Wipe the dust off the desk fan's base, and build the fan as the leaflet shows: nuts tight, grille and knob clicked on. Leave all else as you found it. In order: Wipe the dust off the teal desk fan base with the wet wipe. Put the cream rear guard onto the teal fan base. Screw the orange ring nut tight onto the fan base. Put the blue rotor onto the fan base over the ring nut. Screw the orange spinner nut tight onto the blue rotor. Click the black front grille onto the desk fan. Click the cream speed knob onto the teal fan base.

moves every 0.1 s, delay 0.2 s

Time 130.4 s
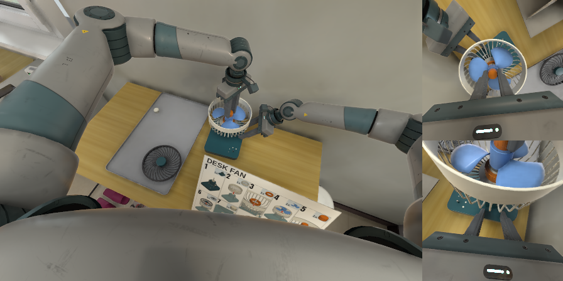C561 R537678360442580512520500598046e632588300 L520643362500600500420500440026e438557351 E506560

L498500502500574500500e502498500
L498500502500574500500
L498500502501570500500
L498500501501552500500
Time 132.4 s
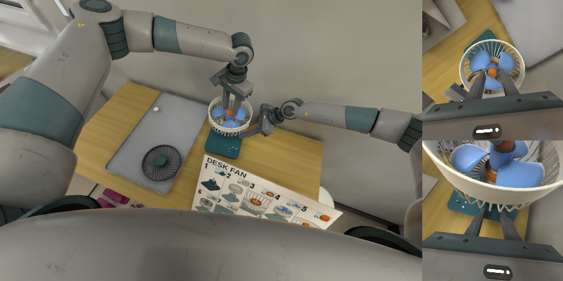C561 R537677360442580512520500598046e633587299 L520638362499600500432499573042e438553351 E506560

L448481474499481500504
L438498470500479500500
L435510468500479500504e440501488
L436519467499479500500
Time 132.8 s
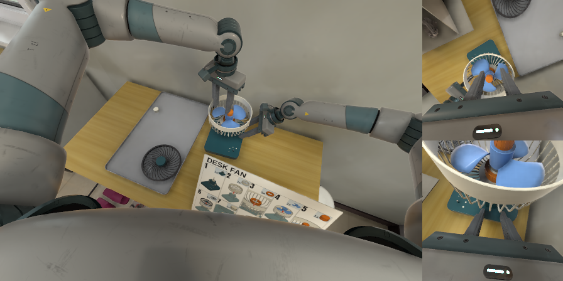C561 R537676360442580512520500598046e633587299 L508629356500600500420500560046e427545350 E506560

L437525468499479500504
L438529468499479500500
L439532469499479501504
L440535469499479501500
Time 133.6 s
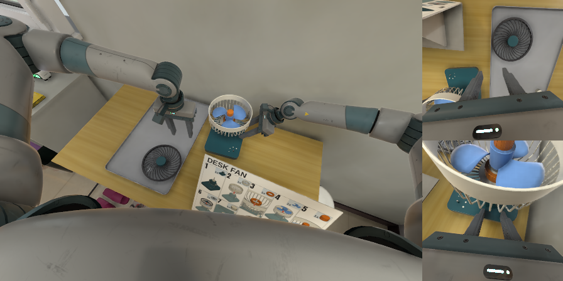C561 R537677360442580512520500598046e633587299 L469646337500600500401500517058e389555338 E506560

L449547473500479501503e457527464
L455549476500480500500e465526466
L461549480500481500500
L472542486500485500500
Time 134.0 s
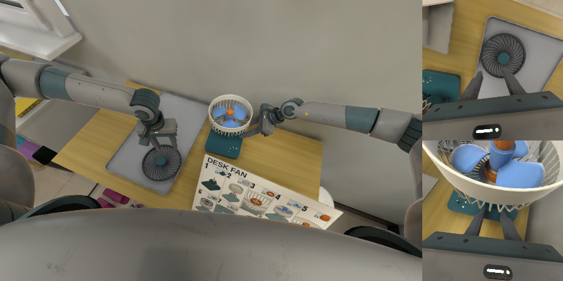C561 R538676360442580512520500598046e634587300 L452660328500600500400500493061e374563327 E506560

L482533491500489500500
L491520495500493500500
L496510498
hold
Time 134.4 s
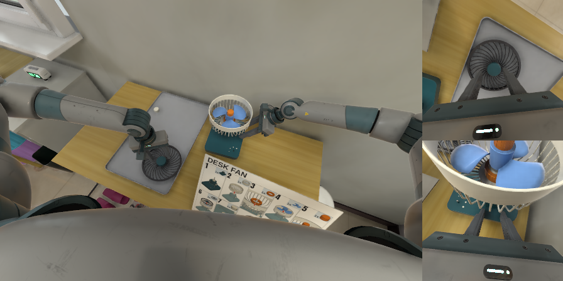C561 R538677360442581512520500598046e634587300 L443674324500600500403500477061e366571318 E506560

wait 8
L501500500
hold
hold
hold
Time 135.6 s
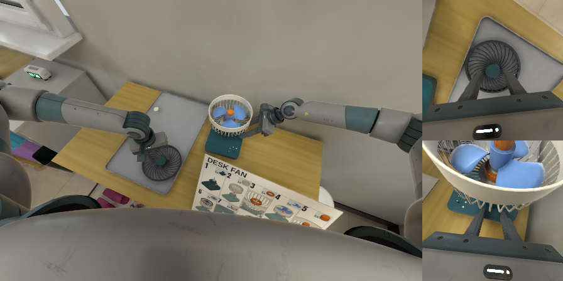C561 R538677360442580512520500598046e633587300 L442675323500600500403500475061e365573318 E506560

L500506500
L500512500
L500517500
L499517500
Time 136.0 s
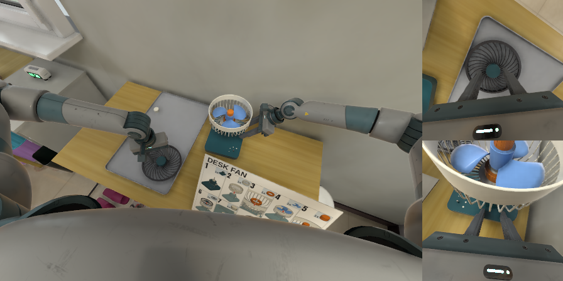C561 R538677360442580512520500598046e633587300 L443676323500600500403500475061e366573318 E506560

L499512501
hold
hold
hold
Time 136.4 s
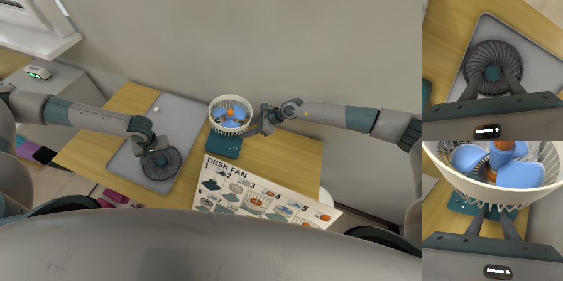C561 R538677360442580512520500598046e633587300 L443681323500600500403500475061e367576318 E506560

hold
L500500500500500500460
L500500500500500500460
L500500500500500500460
L500500500500500500490
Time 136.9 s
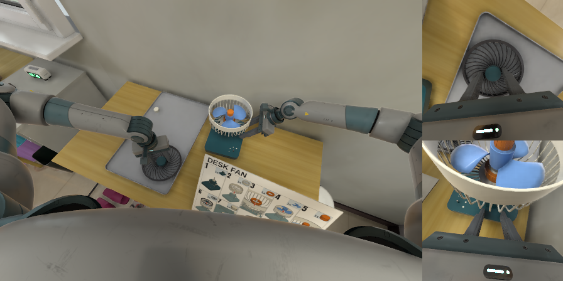C561 R538677360442580512520500598046e633587300 L443681323500600500403500475044e367576318 E506560

L500495500500500500490
L500487500500500500490
L501473501500497500500
L503458502499492500500
L508446505499488500500
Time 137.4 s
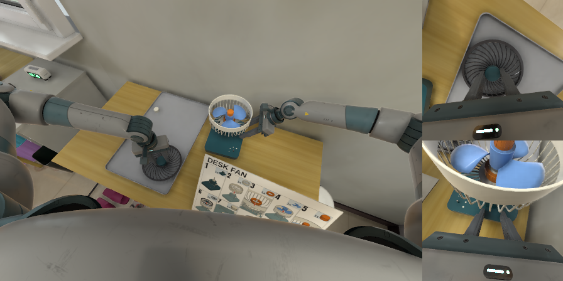C561 R538677360442580512520500598046e633587300 L443680323500600500403500475043e367575318 E506560

L515438508499485500500
L523436511500483501500e513469520
L530437515500482501500
L537441518500482501500
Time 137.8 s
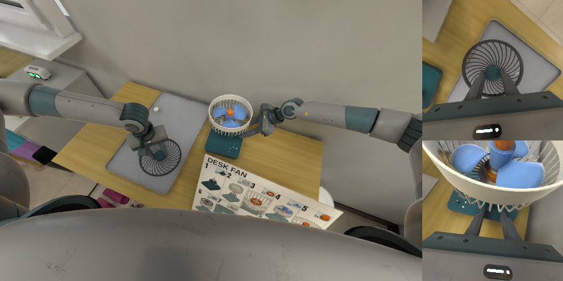C561 R538677360442580512520500598046e634587300 L445664325501600500407501464043e365568318 E506560

L542446521499482500500
L547451523499482500500
L550456526500482500500
L554460528500482500500
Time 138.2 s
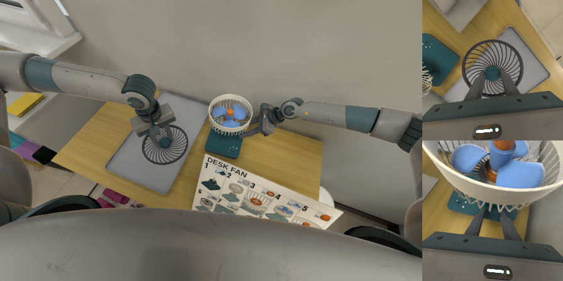C561 R537676360442580512520500598046e634587300 L456645330500600500416500446043e373559327 E506560

Re495506502 L557465529500482499500e554479531
L559469530500482499500
L561473530500482499500
L561478531500482500500
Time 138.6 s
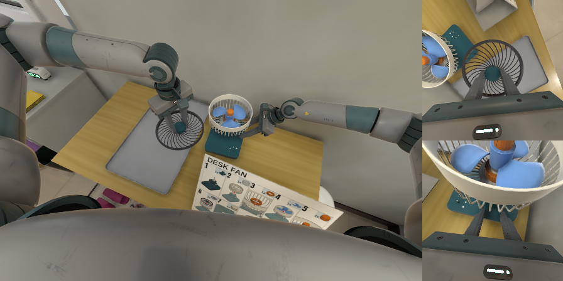C561 R537676360442580512520500598046e633587300 L472631338499600500428499430043e389552338 E506560

L563482532501482500500
L563488532501482500500
L564494533501482499500
L561503531501482499500e561501511
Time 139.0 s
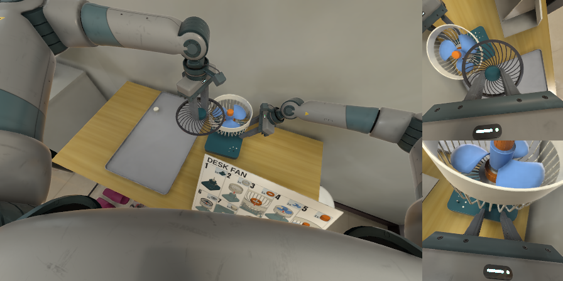C561 R537676360442580512520500598046e633587300 L492623348499600499444499417043e408547346 E506560

L556513529501483499500
L544520523501486499500
L530522516501489499500
L515519510501493499500
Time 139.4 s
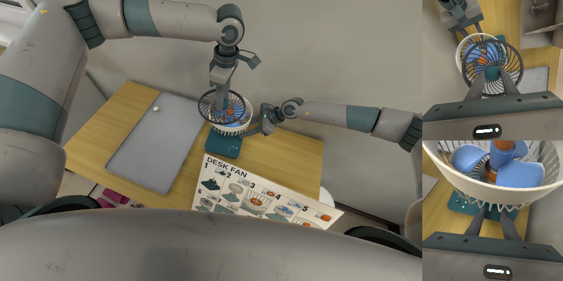C561 R537675360442580512520500598046e634586299 L512622358499600499462499408043e429546350 E506560

hold
L501506502
L500502501500499500500
L499501500
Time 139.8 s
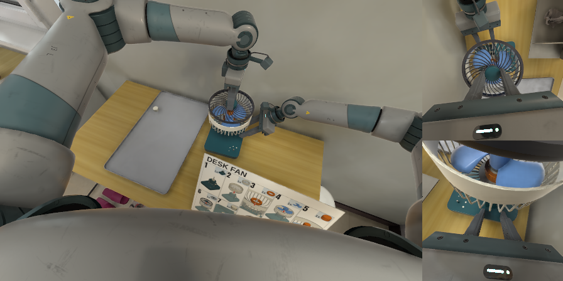C561 R537675360442580512520500598046e634586299 L520628362500600500471500404043e436550351 E506560

hold
hold
hold
hold
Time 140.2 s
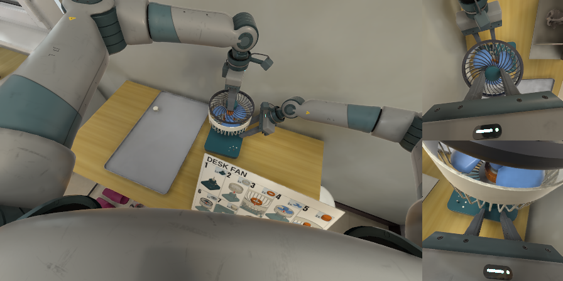C561 R537675360442580512520500598046e634586299 L520628362500600500472500404043e437550351 E506560

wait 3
L498500500
hold
hold
L497504500
L495508501
L495511501
L496511500
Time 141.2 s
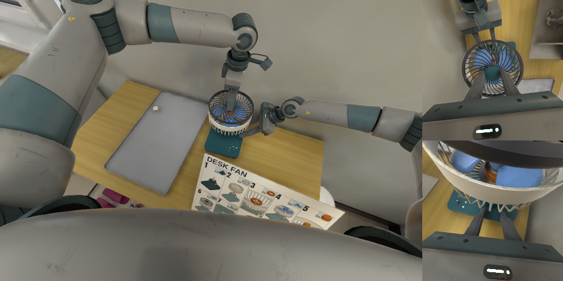C561 R537675360442580512520500598046e634586299 L520629362500600500472500404043e437550351 E506560

L498510500
L499508500
L499506500
hold
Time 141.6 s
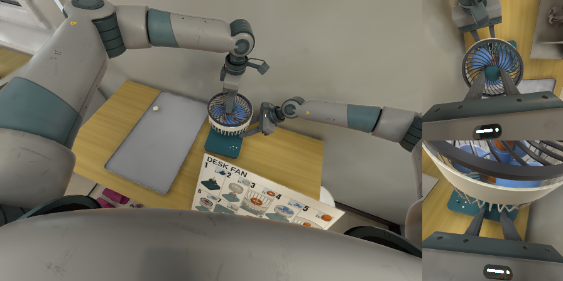C561 R537675360442580512520500598046e634586299 L519632362500600500472500404043e436552351 E506560

hold
hold
L499508500
L499513500
L499518500
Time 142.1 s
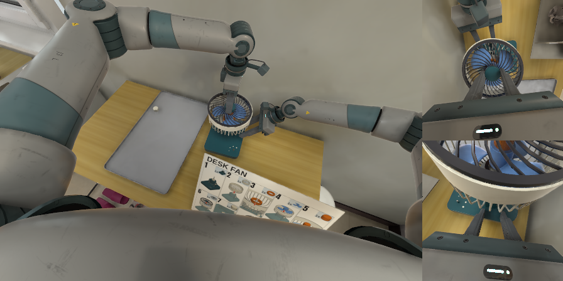C561 R537675360442580512520500598046e634586300 L519633362500600500472500404043e436553351 E506560

L499523500
L498524500
hold
hold
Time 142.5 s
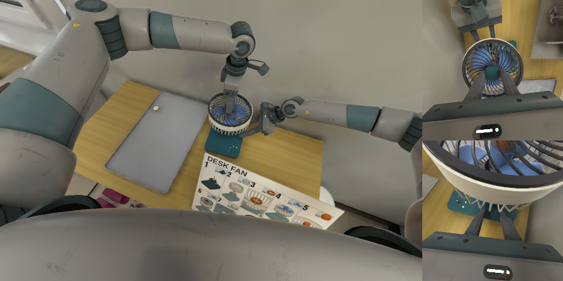C561 R538675361442580512520500598046e634586301 L520633363500600500472500404043e437554352 E506560

hold
L498517501
L498510501
L498504500
L499498500
L499497500
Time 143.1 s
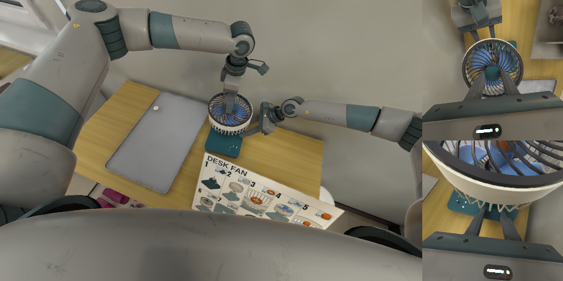C561 R537675361442580512520500598046e634586301 L520633363500600500472500404043e437554352 E506560

hold
L499497500
hold
hold
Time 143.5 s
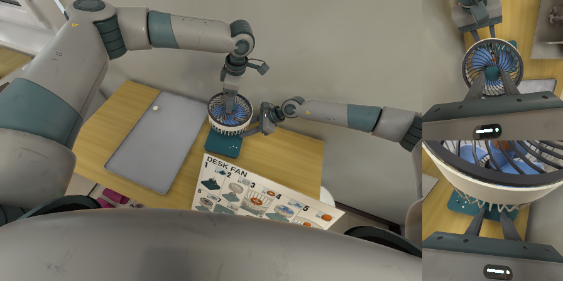C561 R537674360442580512520500598046e634586299 L519632362500600500472500404043e436553351 E506560

hold
hold
L499497500
L498494500
L498492500
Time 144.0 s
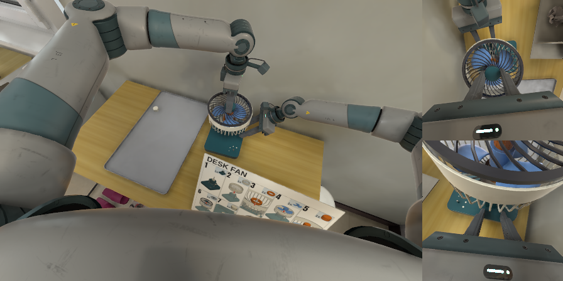C561 R537675360442580512520500598046e634586299 L519632362500600500472500404043e436553351 E506560

L498492500
L499494500
hold
L499501501
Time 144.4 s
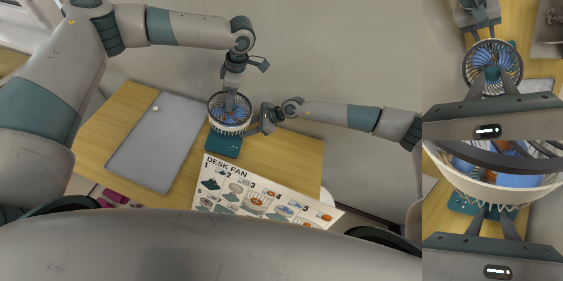C561 R537675360442580512520500598046e634586299 L519630362500600500472500404043e435552351 E506560

L499505501e501501500
L499508500e501501500
L499508500e501502500
L499508500
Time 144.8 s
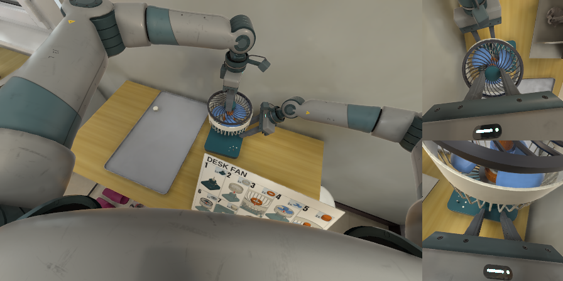C561 R537675360442580512520500598046e634586299 L519630362500600500472500404043e435552351 E506560

L499508500
hold
hold
hold
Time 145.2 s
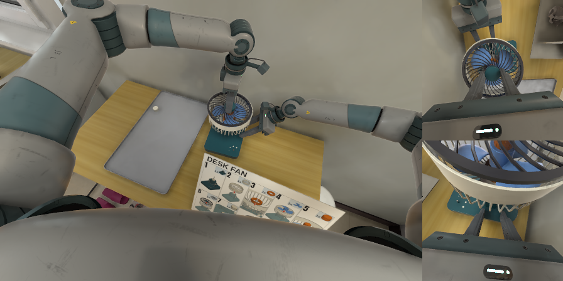C561 R537674360442580512520500598046e634586299 L519632362500600500472500404043e436552351 E506560

L499506500
L499510500
L499515500
L499520500
L499525501
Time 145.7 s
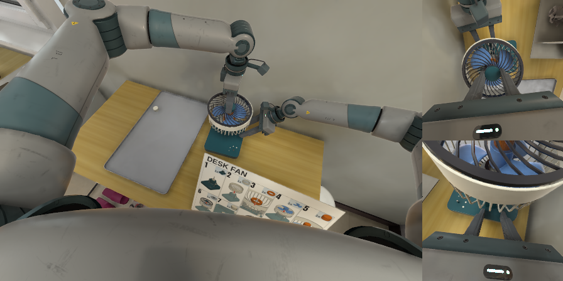C561 R537674360442580512520500598046e634586300 L519633362500600500472499404043e436552351 E506560

L499529501
L499530501
hold
hold
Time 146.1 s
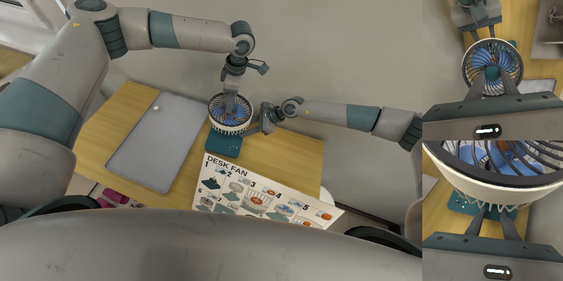C561 R538675361442580512520500598046e634586301 L520633363500600500472500404043e437553352 E506560

R500502502500500500500 L500502503
hold
hold
R500502502
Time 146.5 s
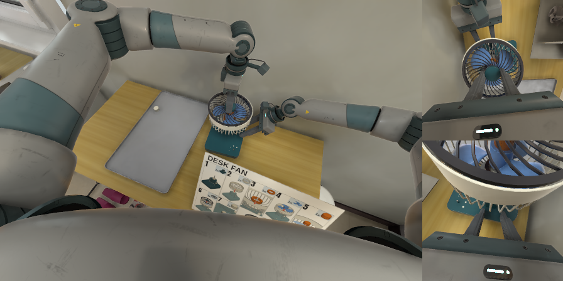C561 R538674361442580512520500598046e634586301 L520633364500600500472500404043e437553352 E506560

L500502502500500500500
hold
L500500502
L500499502
hold
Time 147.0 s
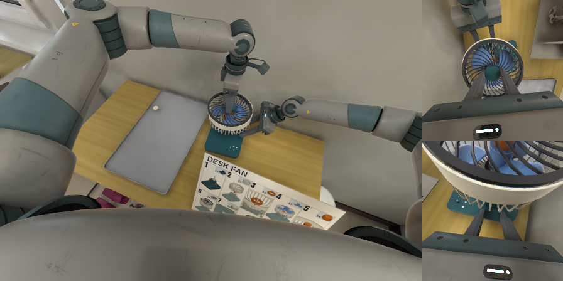C561 R537674360442580512520500598045e634586299 L519632362500600499472499404043e436553351 E506560

hold
hold
L500497501
L501495501500500499500
L502493501500500497500
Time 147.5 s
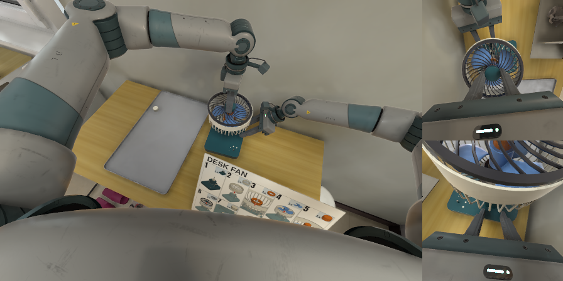C561 R537674359442580512520500598045e634586299 L519632362500600499472499404043e436553350 E506560

L503492500500500495500
L502494499500500495500
hold
hold
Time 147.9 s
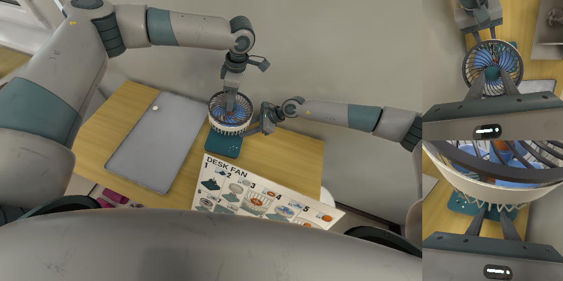C561 R537674359441580512520500598045e634586299 L520630362502600499472500404043e435552350 E506560

hold
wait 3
L499502499
L498504497
L498506497
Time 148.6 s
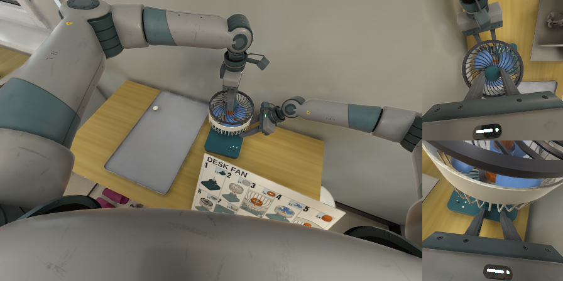C561 R537674359441580512520500598045e634586299 L521629362505600499472501404043e434552350 E506560

L498507498
L499508499
L499508499
hold
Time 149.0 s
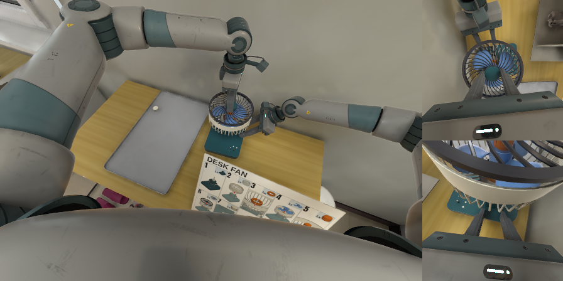C561 R537674359441580512520500598045e634586299 L520631362505600499472501404043e434553350 E506560

hold
hold
L499507500
L499512500
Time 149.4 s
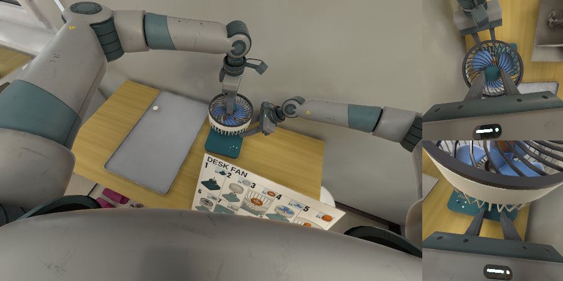C561 R537674359442580512520500598045e634586299 L520633362505600499472501404043e434555350 E506560

L499517500
L499521500
hold
L500521500
hold
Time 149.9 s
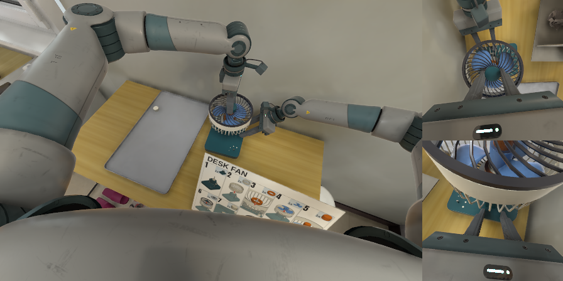C561 R538674360442580512520500598046e634586300 L521633362505600499472501404043e434555351 E506560

hold
L500515500
L500509500e501502500
L500503500e500498500
L500498500
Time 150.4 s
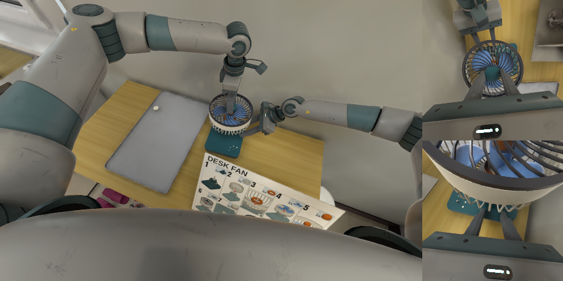C561 R538674361442580512520500598046e634586300 L521633363505600499472501404043e434556351 E506560

L500497500
hold
hold
hold
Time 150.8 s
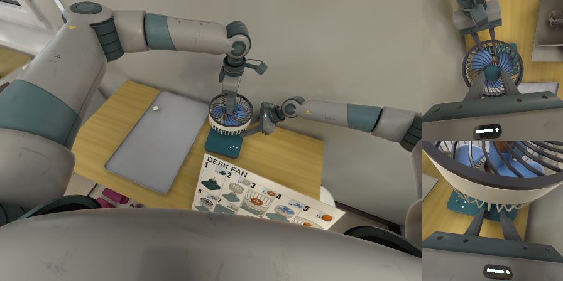C561 R537674360442580512520500598045e634586299 L520633362505600499472500404043e434554350 E506560

L500497500500500500517
hold
hold
hold
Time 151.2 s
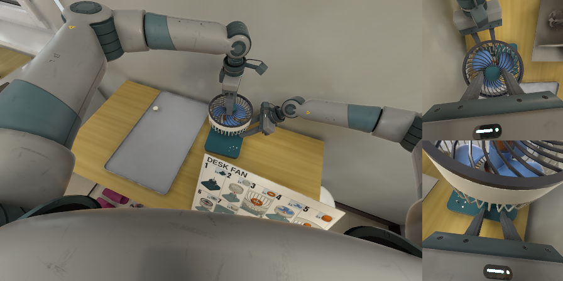C561 R537674359442580512520500598045e634586299 L521633362505600499472501404060e434554350 E506560

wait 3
R504496500 L498492500
R509490499 L495483500500498499500
R517482497 L484474503499494498500
R524476493 L471471506499490497500
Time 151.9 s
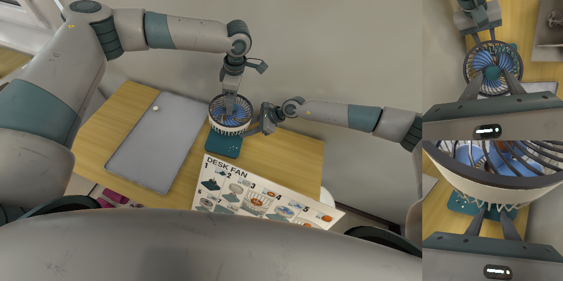C561 R538674359442580512520500598046e634586298 L520632361505600499472500404060e434554350 E506560

R534475488 L455478510499486496500
R543477485 L443489514499483496497e441498490
R550479484 L437501517499482495500e435503485
R555480483 L435509518499482495497
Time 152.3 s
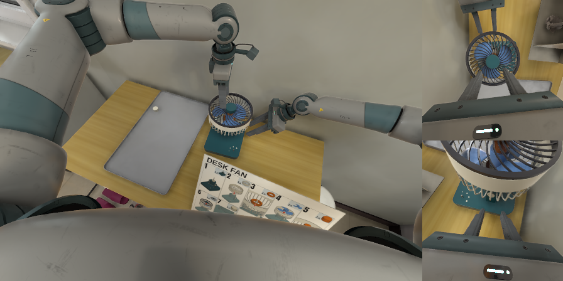C561 R546668357442580512521500598046e639581294 L511624364508600499483500401060e424550349 E506560

R557481483 L434515518499482495500
R557481482 L435518518500482495497
R553482482 L435521519501481495500
R548483484 L436523519501481495497e449515473
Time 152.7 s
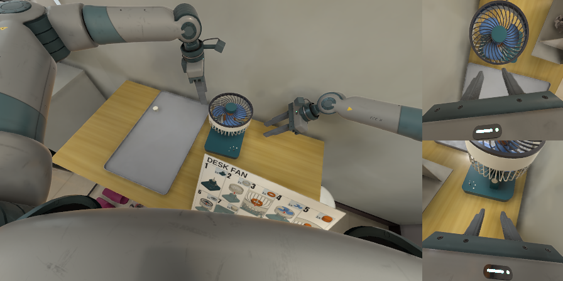C561 R564661352442580513521500598046e650576281 L490627370514599500503500400051e403552343 E506560

R538487487 L437526519501481496500e451514471
R528490491 L437527519501481496496e456514471
R516495494 L438529520502482496500e460516471
R508497497 L439530520502482495500e462516470
